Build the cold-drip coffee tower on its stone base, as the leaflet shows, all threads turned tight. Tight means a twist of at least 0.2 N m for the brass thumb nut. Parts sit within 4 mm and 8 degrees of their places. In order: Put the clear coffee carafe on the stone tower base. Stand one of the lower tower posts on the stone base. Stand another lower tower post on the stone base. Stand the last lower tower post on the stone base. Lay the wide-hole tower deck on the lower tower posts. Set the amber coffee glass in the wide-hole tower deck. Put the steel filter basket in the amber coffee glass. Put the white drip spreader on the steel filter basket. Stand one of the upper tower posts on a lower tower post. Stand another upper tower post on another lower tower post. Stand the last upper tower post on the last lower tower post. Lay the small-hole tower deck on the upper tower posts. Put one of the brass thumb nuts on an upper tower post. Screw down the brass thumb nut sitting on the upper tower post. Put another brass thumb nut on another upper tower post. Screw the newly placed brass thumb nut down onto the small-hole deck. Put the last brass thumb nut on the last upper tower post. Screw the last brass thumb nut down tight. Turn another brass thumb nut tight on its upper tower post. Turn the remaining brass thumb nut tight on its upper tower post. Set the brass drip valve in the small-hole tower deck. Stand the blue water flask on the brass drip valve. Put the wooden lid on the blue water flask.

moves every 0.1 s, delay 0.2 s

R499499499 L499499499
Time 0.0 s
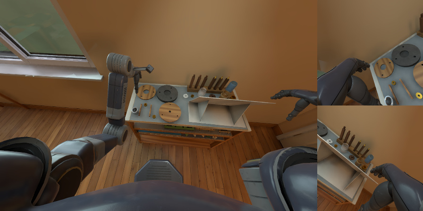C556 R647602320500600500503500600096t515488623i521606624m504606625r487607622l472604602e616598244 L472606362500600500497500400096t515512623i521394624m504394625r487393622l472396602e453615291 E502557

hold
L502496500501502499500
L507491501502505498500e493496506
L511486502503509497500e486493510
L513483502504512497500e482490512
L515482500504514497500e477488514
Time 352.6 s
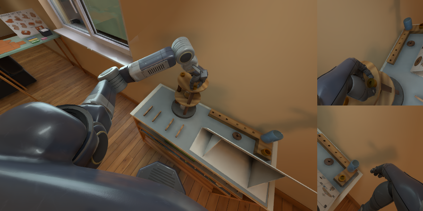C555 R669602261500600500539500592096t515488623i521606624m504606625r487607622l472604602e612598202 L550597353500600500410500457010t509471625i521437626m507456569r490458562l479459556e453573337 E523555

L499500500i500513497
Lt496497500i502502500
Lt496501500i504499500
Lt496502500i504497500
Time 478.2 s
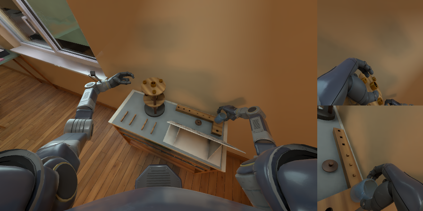C555 R623674352500600500469500595053t515510625i524578625m506579626r490541566l478539560e605608258 L456612383598500482482500402044t514483624i524424625m506424626r490459566l479461559e419602293 E499555

Rt502524497i499491499m500489498r500500497l501500497
R499498499t502524496i499489498m500489497
R499490499t502525496i499487498m500487497r500500497l501501497
R498480500r500500497e507494497
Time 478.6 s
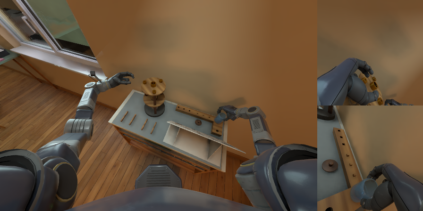C555 R623674352500600500469500595050t515513624i524578625m506578625r490541563l479539557e605608258 L456612383598500482482500402044t514483624i524424625m506424626r490459566l479461559e419602293 E499555

R493471501t501524496l501500498e509493495
R485465503r500500497l500500498e506494495
R471465507e503497498
R459468510r500501497l500500498e501499502
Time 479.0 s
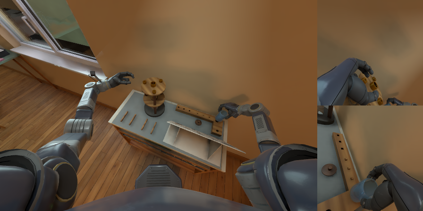C555 R620663353500600500469500595050t515512624i524577625m507578625r490541560l479539554e607606256 L456612383598500482482500402044t514483624i524424625m506424626r490459566l479461559e419602293 E499555

R454471511e500499506
R453471512l500501498e500497511
R453471512r499501498e501496515
R454471512e501495518
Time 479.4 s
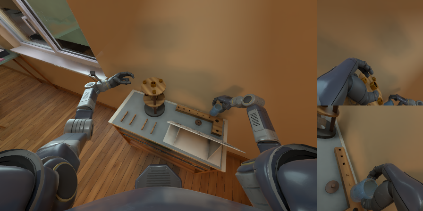C555 R601650358501600500469500595050t515512624i524577625m507578625r491541557l479540552e608606257 L456612383598500482482500402044t514483624i524424625m506424626r490459566l479461559e420602293 E499555

R455471511e500493522
R455471511t502524496r500501499l500501499e500491525
R454471512
R454471512
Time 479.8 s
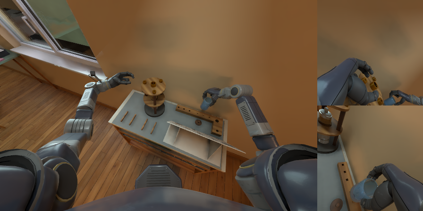C555 R581637364501600500469500595050t515512624i524577625m507578625r490542556l478541551e608603266 L456612383598500482482500402044t514483624i524424625m506424626r490459566l479461559e420602293 E499555

R454471511
R454471511e493484536
R454470511e491481538
R455470512e487480538
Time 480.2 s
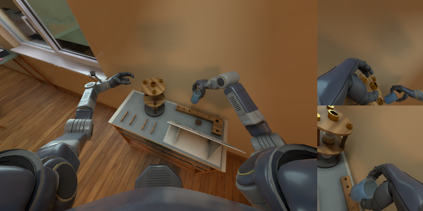C555 R560625369500600500469500595050t515512624i524577625m507578625r490543555l478542551e606598280 L456612383598500482482500402044t514483624i524424625m506424626r490459566l479461559e420602293 E499555

R455471512e483480538
R455472511e479479537
R455471511e476478536
R455471511e473476534
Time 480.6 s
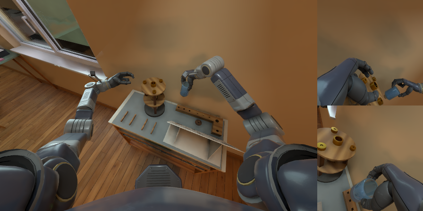C555 R540612375500600500469500595050t515512624i524577625m507578625r490543555l478542551e599589296 L456612383598500482482500402044t514483624i524424625m506424626r490459566l479461559e420602292 E499555

R455471511e470475532
R455470511e466474530
R455471511e463474527
R455471511e461474523
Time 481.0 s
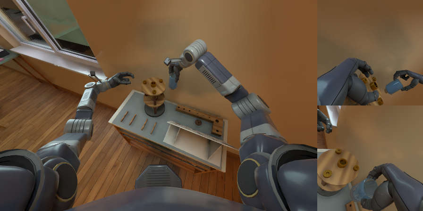C555 R520599380500600500469500595050t515512624i524577625m507578625r490543555l478542551e586578310 L456612383598500482482500402044t514483624i524424625m506424626r490459566l479461559e420602292 E499555

R455472511e458473520
R456477511e458477515
R463497509e465488509
R473517506
